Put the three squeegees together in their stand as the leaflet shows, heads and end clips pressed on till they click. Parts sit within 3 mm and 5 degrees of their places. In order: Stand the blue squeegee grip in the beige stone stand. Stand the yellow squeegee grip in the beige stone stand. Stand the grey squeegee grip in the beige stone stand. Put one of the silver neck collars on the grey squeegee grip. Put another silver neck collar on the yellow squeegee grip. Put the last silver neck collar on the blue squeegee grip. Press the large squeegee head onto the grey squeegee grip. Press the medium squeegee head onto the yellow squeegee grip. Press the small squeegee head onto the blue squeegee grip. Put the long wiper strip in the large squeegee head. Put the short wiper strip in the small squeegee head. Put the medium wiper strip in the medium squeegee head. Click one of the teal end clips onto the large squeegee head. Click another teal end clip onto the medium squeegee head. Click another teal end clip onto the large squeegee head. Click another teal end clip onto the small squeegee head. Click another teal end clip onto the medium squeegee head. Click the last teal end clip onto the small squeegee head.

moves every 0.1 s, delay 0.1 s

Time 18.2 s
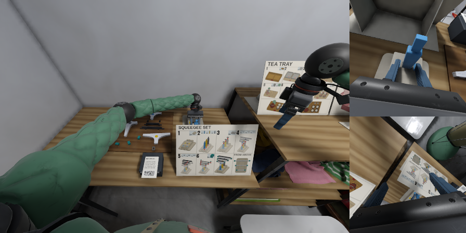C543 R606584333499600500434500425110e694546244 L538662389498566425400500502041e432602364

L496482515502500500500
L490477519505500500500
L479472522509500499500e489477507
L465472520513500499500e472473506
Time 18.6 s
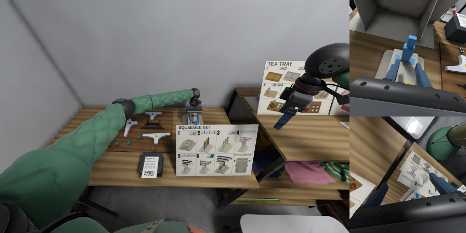C543 R606584333499600500434500425110e694546244 L535654396498569428400499502041e432598366

L451473517517501500500e455474501
L442481510518501500500e445479495
L435488505519500499500e435482489
L433494501519500499500e435486484
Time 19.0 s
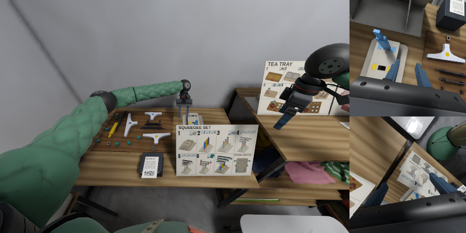C543 R606584333499600500434500425110e694546244 L514645402498585447400500502041e410587366

L431498498519500500500e433488478
L432499497519500500500e436489474
L434501496519500499500e438492469
L434503495519500499500e440492465
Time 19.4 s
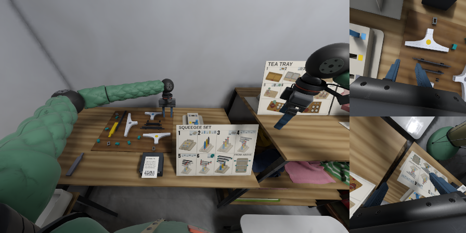C543 R606584333499600500434500425110e695546244 L486645402499597474400500502041e379579356

L432505494519501500500e441494460
L431505494519501500500e442495455
L434505493518500499500e447494453
L433506493519500499500
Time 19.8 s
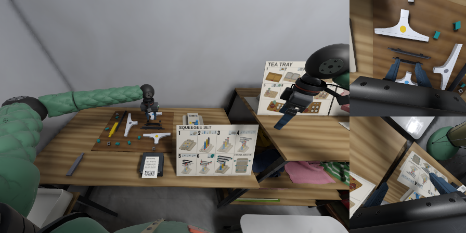C543 R607584333499600500434500425110e695546244 L457647400500600502400500503041e352576337

L431507493520500500500
L434508492519500500500
L435508492519500499500
L434510491519500499500
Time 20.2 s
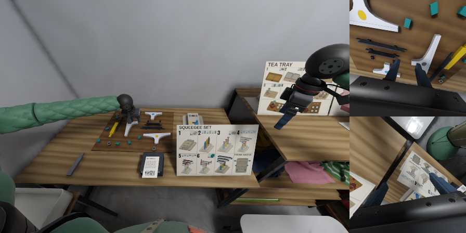C543 R607584333499600500434500425110e696546244 L429651398501595531400500503041e330573312

L434510491519500500500
L435511490519500500500
L440513491519500499500
L445516491517500499500
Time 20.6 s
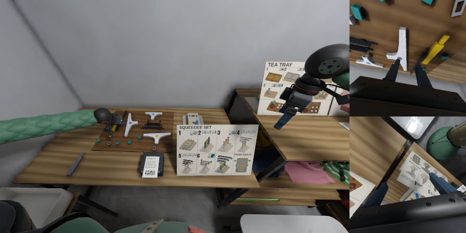C543 R607584334500600500434500425110e696546245 L401656394502583556400500503041e315569285

L458516492514501500500
L470515494510500500500
L485510497505500500500
L493506499503500500500
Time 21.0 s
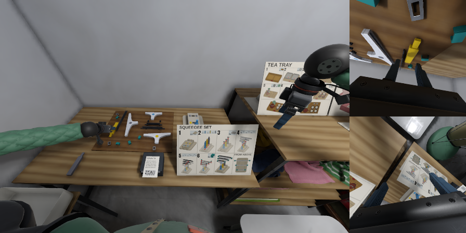C543 R607584334500600500434500425110e696546246 L385663392502572570400500504041e310565269

hold
L500499499
hold
hold
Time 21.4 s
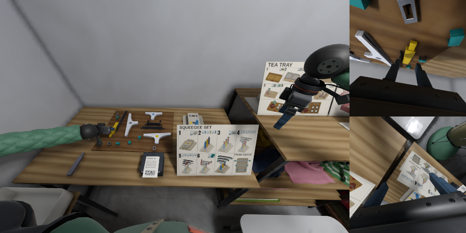C543 R607584334500600500434500425110e696546245 L384664392503571571400500504041e310565268

hold
hold
L502499500
hold
